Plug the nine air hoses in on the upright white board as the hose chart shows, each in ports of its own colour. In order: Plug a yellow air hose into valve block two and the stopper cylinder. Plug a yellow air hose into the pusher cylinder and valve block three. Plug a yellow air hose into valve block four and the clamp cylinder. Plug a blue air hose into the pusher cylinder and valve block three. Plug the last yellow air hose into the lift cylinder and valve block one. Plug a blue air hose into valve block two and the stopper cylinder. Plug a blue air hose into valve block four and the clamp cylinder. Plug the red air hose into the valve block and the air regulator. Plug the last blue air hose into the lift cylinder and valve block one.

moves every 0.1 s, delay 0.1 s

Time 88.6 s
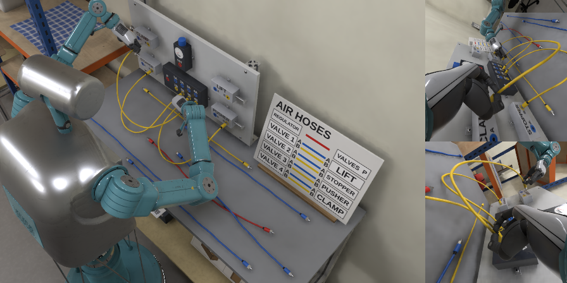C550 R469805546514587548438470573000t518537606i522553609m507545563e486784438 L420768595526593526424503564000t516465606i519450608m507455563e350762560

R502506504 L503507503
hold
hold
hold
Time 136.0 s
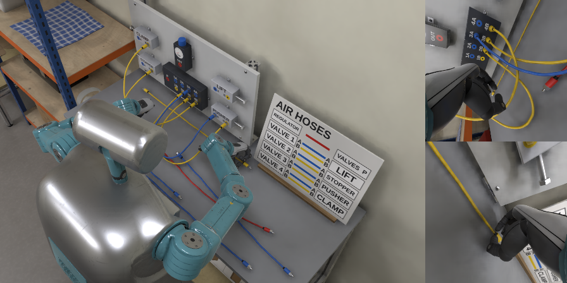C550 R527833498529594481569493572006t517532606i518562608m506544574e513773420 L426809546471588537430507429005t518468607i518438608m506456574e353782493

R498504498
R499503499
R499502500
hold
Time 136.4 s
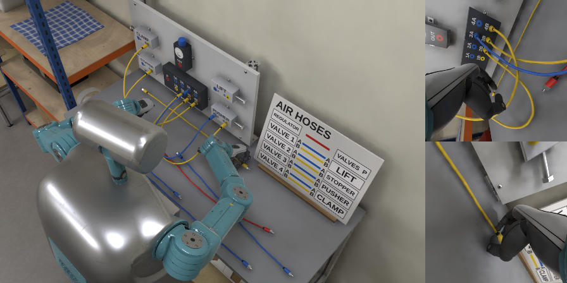C550 R526834497529594481570493572006t517532606i518562608m506544574e513775419 L426809546471588537430507429005t518468607i518438608m506456574e353782493

Rt500500501
hold
hold
Rt501499501
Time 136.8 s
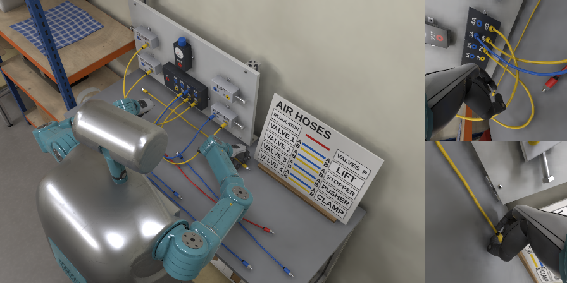C550 R526834497529594481569493572005t517533606i518562608m506544574e513775419 L426809546471588537430507429005t518468607i518438608m506456574e353782493

Rt501503500i501496500
Rt501504500i501495500
hold
Ri500495500
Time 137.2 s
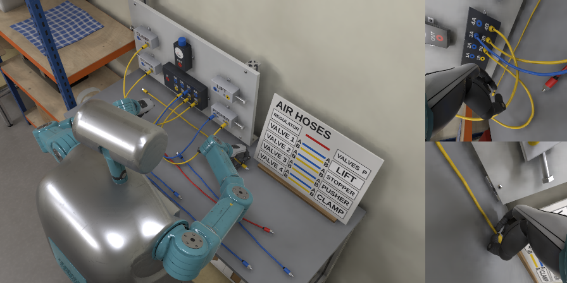C550 R526834497529594481569493572001t518535606i519559608m506544574e513775419 L426809545471588537430507429005t518468607i518438608m506456574e353782493

Ri500495500
Rt500501500i500495500
Rt500499499i500499499
Rt500504498i501495497m500500498
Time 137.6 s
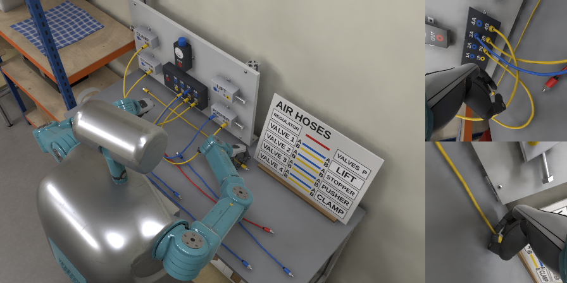C550 R526834498529594481569493572000t518536606i519555608m506544574e513775419 L426809546471588537430507429005t518468607i518438608m506456574e353782493

Rt501508496i502491495m500500497
Rt501507497i502492496m500500497
Rt500503498i500496498m500500497
R500498500t500504498i500495498m500500497
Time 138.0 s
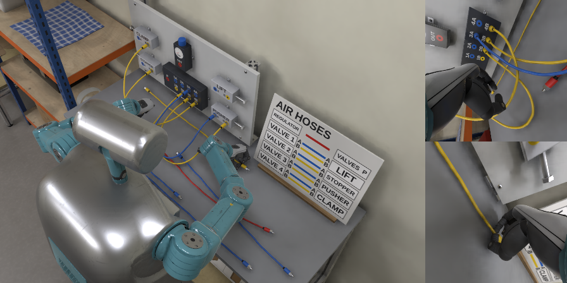C550 R526834497529594481570493572000t518537606i520554607m507544571e513775419 L426809546471588537430507429005t518468607i518438608m506456574e353782493

R500495499m500500497
R499490499i501496498m500500497
R498487498m500500497
R497485497m500500497
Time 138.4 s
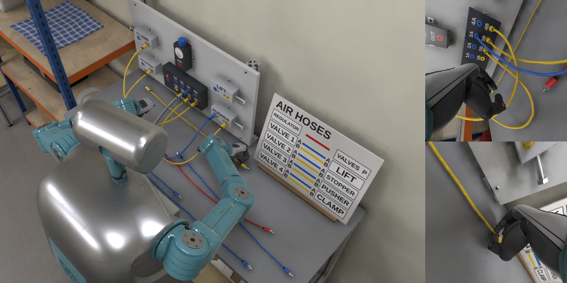C550 R526831497529594481569493572000t518536606i519554608m507544568e514774419 L426809546471588537430507429005t518468607i518438608m506456574e353782493

R497486496
R497489497m500500497
R498492498499500500500
hold
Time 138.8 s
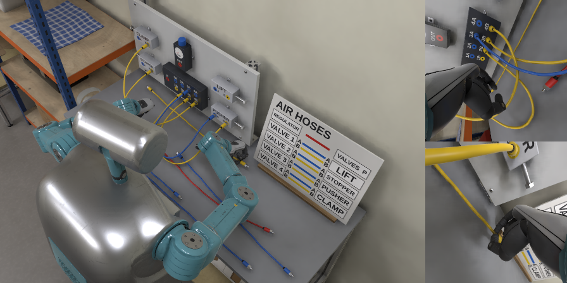C550 R525826496529594481569493572000t518536606i519554608m507544564e517773418 L426809546471588537430507429005t518468607i518438608m506456574e353782493

Rm500501499
hold
R499500500
hold
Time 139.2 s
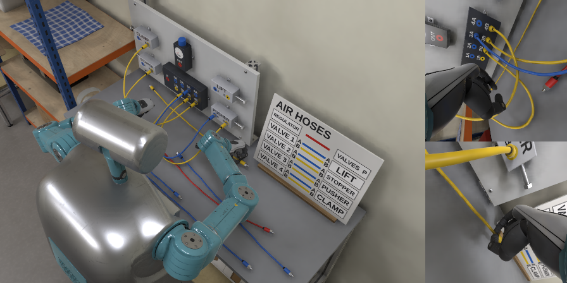C550 R525826495529594480569493572000t518536606i519554608m507545563e517773418 L426809546471588537430507429005t518468607i518438608m506456574e353782493

hold
hold
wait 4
Re499505498
Re493514496
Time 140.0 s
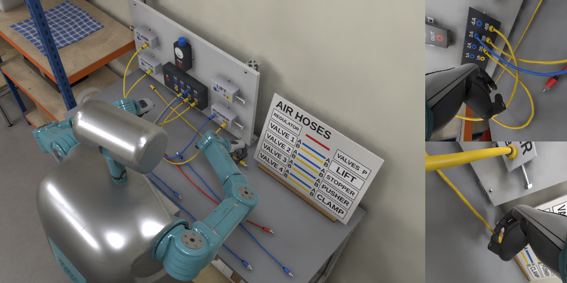C550 R524826495529594480569493572000t518536606i519554608m507545563e517773418 L426809546471588537430507429005t518468607i518438608m506456574e353782493

Re488520494
Re484521494
Ri501495497e482520495
Rt501505498e481519495
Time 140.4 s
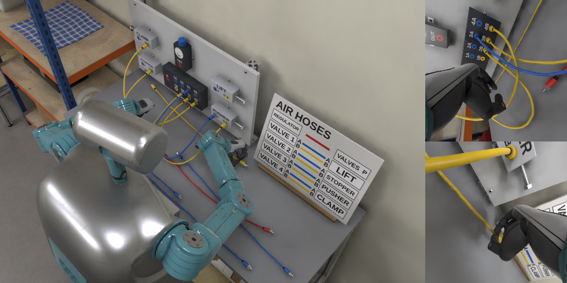C550 R524825496529594480569494572000t518536606i519554608m507545563e513780416 L426809546471588537430507429005t518468607i518438608m506456574e353782493

Ri500496498e479518496
Rt500505498e478516497
Ri501495497e482511498
hold
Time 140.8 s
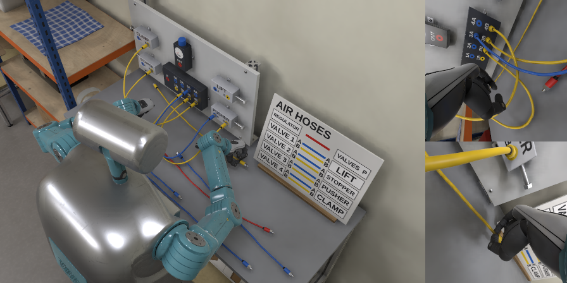C550 R524826495529594480570494572000t518536606i519554608m507545563e504787415 L426809546471588537430507429005t518468607i518438608m506456574e353782493

Ri501496498
hold
hold
hold
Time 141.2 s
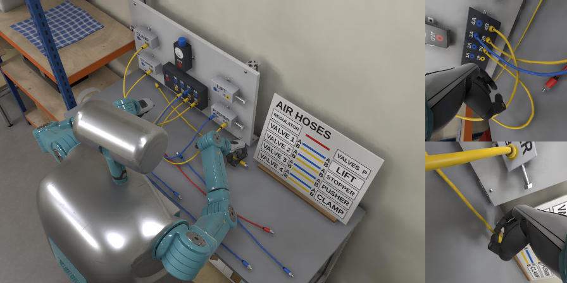C550 R524826495529594480569493572000t518536606i519554608m507545563e502788415 L426809546471588537430507429005t518468607i518438608m506456574e353782493

hold
R501500499
R504498496e507500496 L503498497
R508495490499500499500e516500493 L507496492
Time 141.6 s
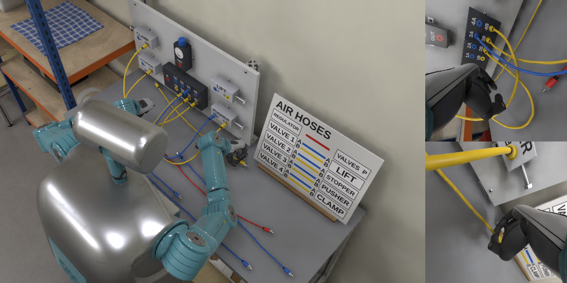C550 R524826495529594480569493572000t518536606i519554608m507545563e502788414 L426809546471588537430507429005t518468607i518438608m506456574e353782493

R515491482499500498500e526499487 L514493484
R521488475498500498500e535497482 L521491479
R527485468497500497500t501506498i501494497e538496477 L528490475
R532483464496500496500t501507497i501493496e535498474 L533491473
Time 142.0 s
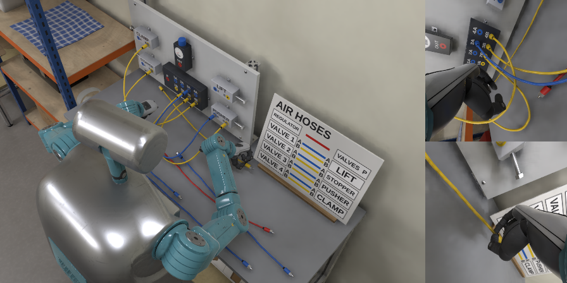C550 R530822488532593479569492572000t518536606i519554608m507545563e512788409 L431806540472588537430507429005t518468607i518438608m506456574e358785494

R534482463496500496500t501508496e530499472 L536493474
R535481463495500497500t501509496i502491495e527498472 L538496475
R535481463495501497500t501510495i502490494e523499473 L540498476
R535481463496501496500t500509496i500491495e521498472 L541499477
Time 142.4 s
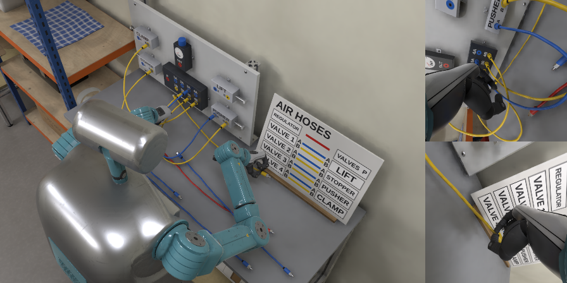C550 R544814473537589475568492573000t518537606i520554608m507545563e526787397 L446804529471588537430507429005t518468607i518438608m506456574e377792496

R535481463496501496500t500508496i497493496 L540499477
R535481463496500496500t501507497i500493496 L540499476500499500500
R534482464496500496500t501505498i501495497 L540499476
R535482464496501496500 L540499477e547507482
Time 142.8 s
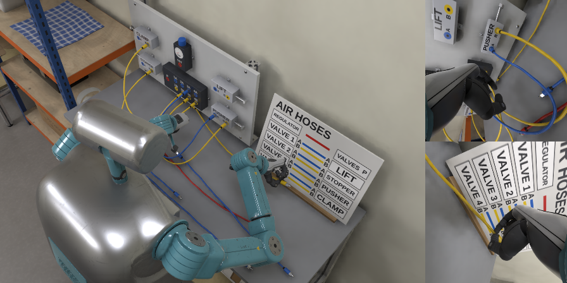C550 R559806457542586470568493573000t517537606i519554608m507545563e535786385 L463803519471588537430507429005t518468607i518438608m506456574e398797495

R535481464496501497500 L540499477e546510472
R535481464496500496500 L540499477e543507471
R534481464496500496500 L541500478501501500500e539500478
R534482465496501496500 L541503480e535495483
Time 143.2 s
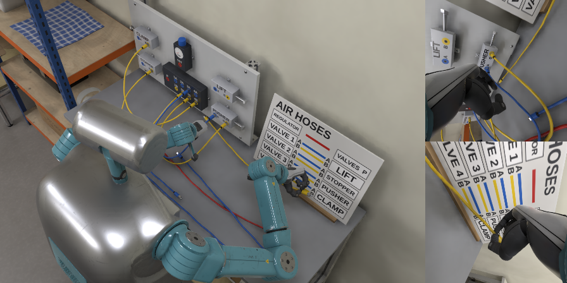C550 R575798441546581465568493573000t517537607i519554608m507545563e542781371 L480803509471588537431507428005t518468607i518438608m506456574e417799485

R533482466496501497500 L542509483e531493484
R532483467496500497500 L542514486
R530484469497500497500 L540519491e524491488
R527486472497500497500 L537522496e520487497
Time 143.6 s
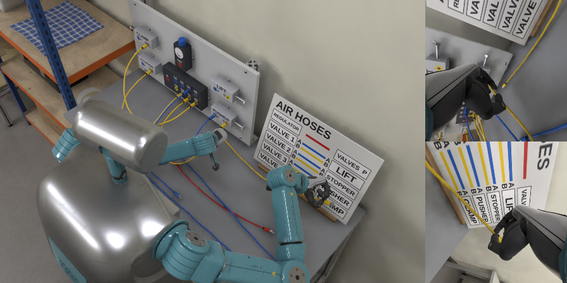C550 R589790426550577460568494573000t517537607i519554608m507545563e547775359 L498806502470588538430507429005t518468607i518438608m506456574e432797478

R525487474497500497500 L531522501e515485506
R524487475497500497500 L524521504e512485509
R521489478498500497500 L517518505e508487509
R517490482499500498500 L513514505e506489508
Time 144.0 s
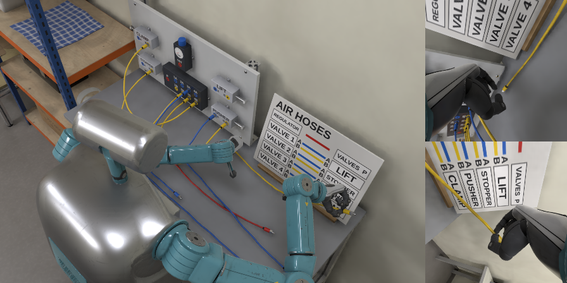C550 R600784415553573457568494573000t517537607i519554608m507545563e548769349 L512815501470587538430507429005t518468607i518438608m506456574e439790478

R512494488499500499500 L508510505e504492506
R508496492499500499500 L505506504e503495504
R504497496 L502503502e501498502
Le500499501
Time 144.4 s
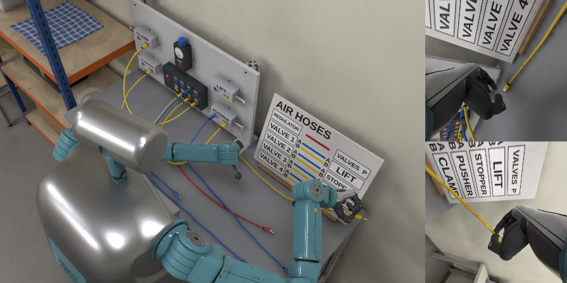C550 R606781409555571456568494573000t517537607i519554608m507545563e549766344 L516819503470588538430507429005t518468607i518438608m506456574e442787481

hold
hold
hold
hold
L500504499500502500500
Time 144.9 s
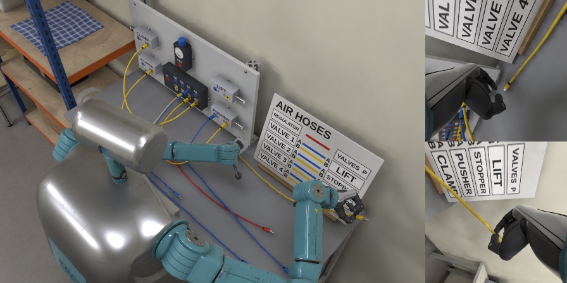C550 R606781409555571456568494573000t517537607i519554608m507545563e549766344 L516819503471588538430507429005t518468607i518438608m506456574e441786481

L501508499500505500500
L503512501500509500500
L504515503499511500500
L507516507499509500500
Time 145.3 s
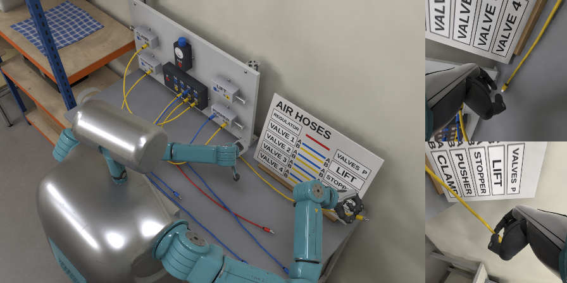C550 R606781409555571456568494573000t517537607i519554608m507545563e549766344 L517822503473588540425507434005t518468607i518438608m506456574e440788481

L511515510500505500500
L513513512500502500500
L512512511
L508512509
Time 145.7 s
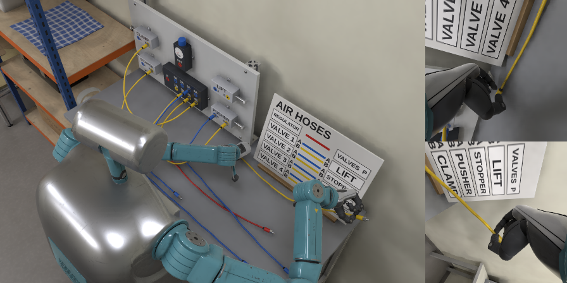C550 R606781409555571456568494573000t517537607i519554608m507545563e549766344 L521829507476588542420506441005t518468607i518438608m506456574e440787482

L505512506e504496502
L503509502e502496504
L501506501e500497503
L500504500e499498501
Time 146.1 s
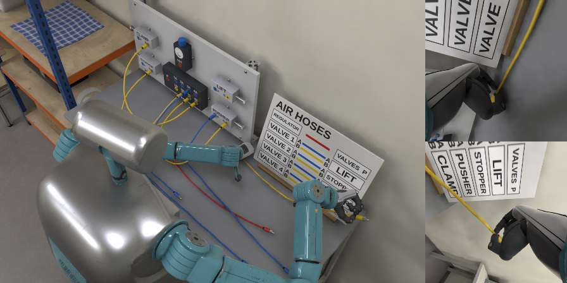C550 R606781409555571456568494573000t517537607i519554608m507545563e549766344 L524834510477588542420507441005t518467606i518438608m506456574e442785482

hold
hold
Lt501498501i500503500
Lt501496500i501505500
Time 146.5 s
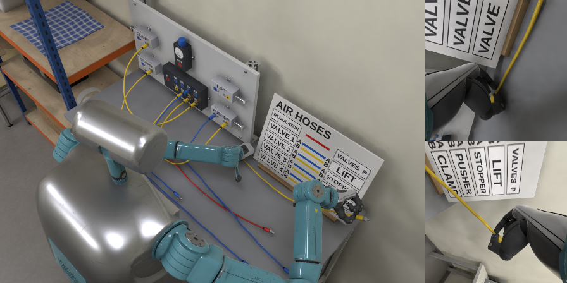C550 R606781409555571456568493573000t517537607i519554608m507545563e549766344 L524834510477588541419507441005t517467606i518438608m506456574e442785482

hold
Li501505500
Lt500498501i500505501
hold
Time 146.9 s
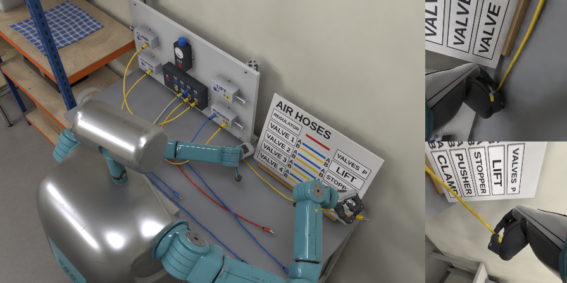C550 R606781409555571456568493573000t517537607i519554608m507545563e549766344 L524834510477588541419507441000t517464606i519443607m506456574e442785482

Lt500503500i500505500
Li501505500
Li501505499
Li500505499
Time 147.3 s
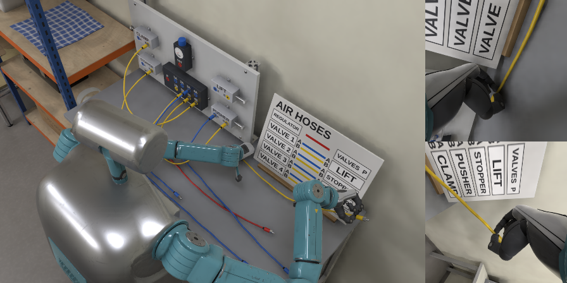C550 R606781409555571456568493573000t517537607i519554608m507545563e549766344 L524834510478588542419507441000t517466606i519447608m506456574e443785482

Li500505499
hold
Lt500498499i500502499
Lt500493498i501505497m500500498
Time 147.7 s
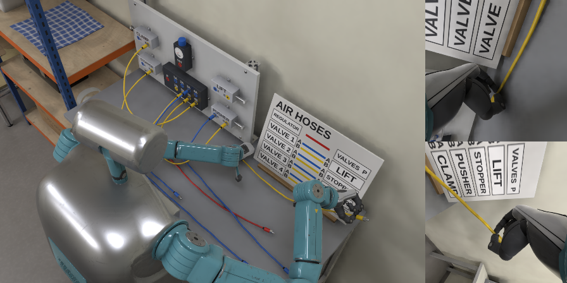C550 R606781409555571456568493573000t517537607i519554608m507545563e549766344 L524834510478588542419507441000t518467606i519448608m506456574e443785482

Lt501490496i502509495m500500497
Lt501490495i502510494m500500497
Lt501490495m500500497
L498501499m500500497
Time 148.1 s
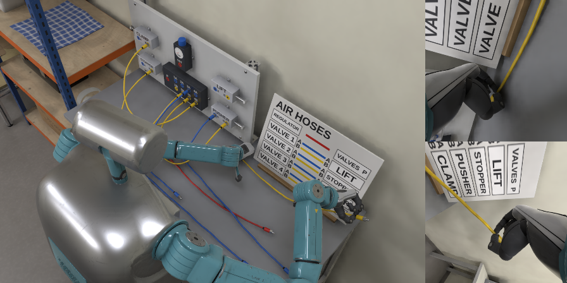C550 R606781409555571456568493573000t517537607i519554608m507545563e549766344 L524834510477588541420507441000t518464605i519448607m506456571e443785482

L497498498m500500497
L495492496m500500497
L493486493t501493497i501507496m500500497
L489485489t500496499i500505498m500500497
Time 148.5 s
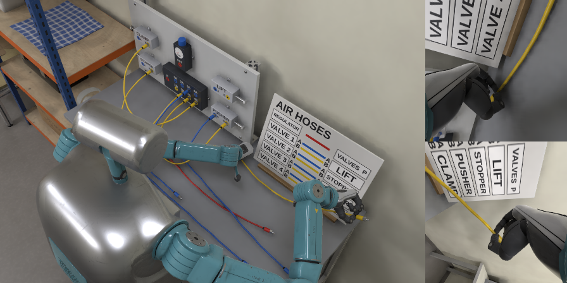C550 R606781409555571456568494573000t517537607i519554608m507545563e549766344 L523831509477588541419507441000t518464606i520449608m506456568e442785483

L486486486m500500497
L487490488t501495498i501506497m500500497
L491494492t501493497i502507496m500499498
L496497496t501494497i501506496m500499498
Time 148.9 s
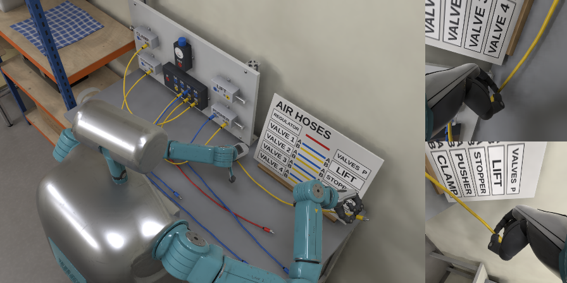C550 R606781409555571456568493573000t517537607i519554608m507545563e549766344 L518826503477588541419507441000t517465606i519449608m506456564e437787485

Lt501495498
Li499504497m500500501
Li501505497
hold
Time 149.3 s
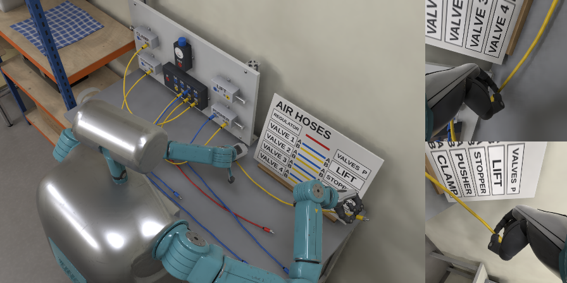C550 R606781409555571456568494573000t517537607i519554608m507545563e549766344 L517826503477588541420507441000t517465606i519449608m506455563e437788485

Li501506496
Lm500500499
hold
hold
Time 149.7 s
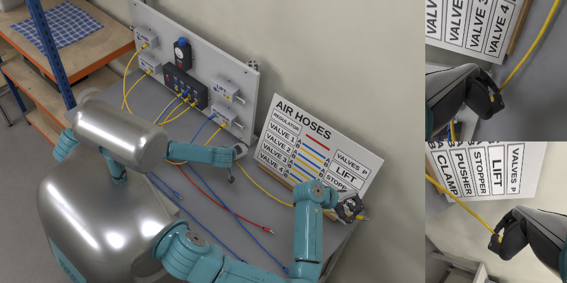C550 R606781409555571456568494573000t517537607i519554608m507545563e549766344 L517826503477588541420507441000t517465606i519449608m506455563e437788485

hold
R497499503500498501500 L498495498500502500500
R492498507500496501500 L496489496500503500500
R486495512500492502500 L493481494500505499500m500499500
